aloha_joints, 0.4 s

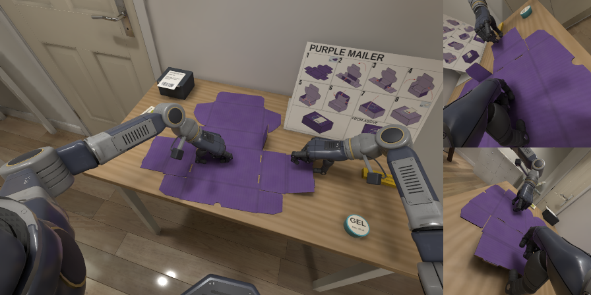R joints 45 48 -59 68 89 -82 -77, 518 -161 812, 4 24 -97, 12 96 24, 31, tips 16 15 107, 16 77 107, 6 44 74, -10 40 66, -22 39 59. L joints 47 62 -91 78 92 -59 -55, 497 127 778, 0 1 -100, -21 98 1, 27, tips 17 -18 106, 16 -76 106, 6 -43 73, -10 -41 64, -21 -39 59. Torso joints 531. Base. Head 12 52. Camera 102 13 1385, 60 13 -79, 21 -98 0
[0.820, 1.084, -1.591, 1.359, 1.606, -1.031, -0.958, 0.28, 0.017, -0.018, 0.106, 0.016, -0.076, 0.106, 0.006, -0.043, 0.073, -0.010, -0.041, 0.064, -0.021, -0.039, 0.059, 0.781, 0.830, -1.025, 1.178, 1.546, -1.431, -1.338, 0.32, 0.016, 0.015, 0.107, 0.016, 0.077, 0.107, 0.006, 0.044, 0.074, -0.010, 0.040, 0.066, -0.022, 0.039, 0.059, 0.531, 0.000, 0.000, 0.000, 0.210, 0.906]

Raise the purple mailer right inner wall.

[0.812, 1.058, -1.596, 1.324, 1.614, -1.022, -0.996, 0.29, 0.016, -0.017, 0.107, 0.016, -0.077, 0.107, 0.006, -0.043, 0.073, -0.010, -0.041, 0.064, -0.021, -0.039, 0.059, 0.744, 0.840, -1.013, 1.226, 1.596, -1.410, -1.266, 0.26, 0.018, 0.020, 0.105, 0.016, 0.077, 0.107, 0.007, 0.044, 0.075, -0.010, 0.040, 0.066, -0.021, 0.039, 0.060, 0.529, 0.000, 0.000, 0.000, 0.209, 0.906]
